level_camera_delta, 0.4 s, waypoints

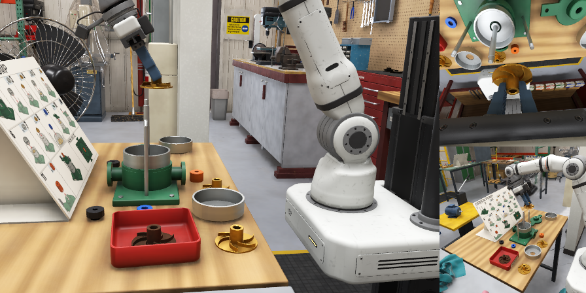R -136 72 888, 50 86 8, -15 -1 99, 20. Camera 319, 1 25 97, 100 -3 0

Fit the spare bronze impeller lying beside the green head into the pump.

R486508462500500500480
